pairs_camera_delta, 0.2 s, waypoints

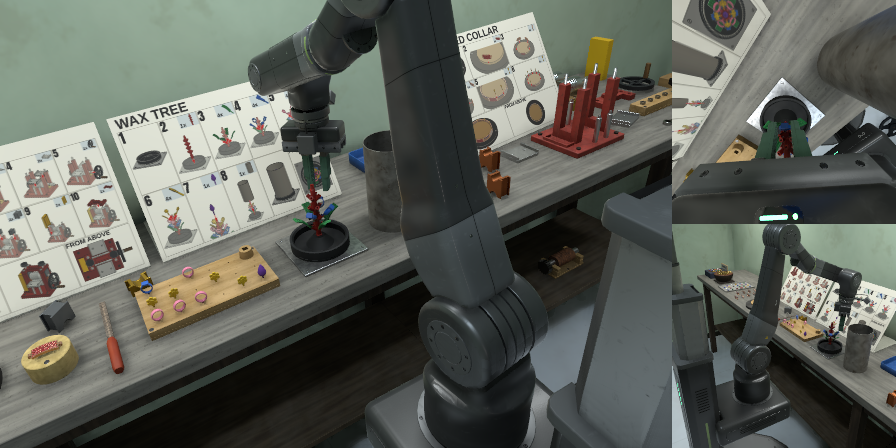R -33 -79 975, 9 87 49, 96 6 -27, 19. Base. Camera 584, -10 -83 -54

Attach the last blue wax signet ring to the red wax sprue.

position x=-18 y=-9 z=-6 rotation rx=-0.3 ry=+0.4 rz=+0.4 | base forward=+0 left=+0 turn_left=+0.0
